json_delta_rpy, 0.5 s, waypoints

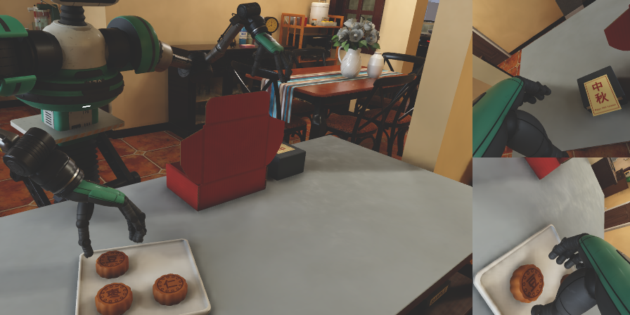R 550 -279 66, 29 -8 -95, 27 96 0, 72, tips 14 4 125, 21 91 125, 4 91 125, -12 91 122, -27 92 108. L 425 448 276, 0 0 -100, -100 0 0, 96, tips 15 12 123, 21 -106 124, 4 -106 125, -13 -107 122, -28 -104 102. Base. Camera 1080 -643 503, -53 76 -38, 80 59 6

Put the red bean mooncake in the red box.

{"right": {"position": {"x": 0.5, "y": -0.1, "z": -43.7}, "rotation": {"roll": 0.0, "pitch": -0.1, "yaw": 0.0}, "grip": 0.77, "thumb": {"thumb_x": 0.0, "thumb_y": -1.1, "thumb_z": 0.0}, "index": {"index_x": 0.3, "index_y": 0.9, "index_z": 0.0}, "middle": {"middle_x": 0.0, "middle_y": 1.0, "middle_z": 0.0}, "ring": {"ring_x": 0.0, "ring_y": 0.9, "ring_z": 0.0}, "little": {"little_x": 0.1, "little_y": 1.4, "little_z": 0.0}}, "left": {"position": {"x": 0.2, "y": 0.0, "z": 0.0}}}
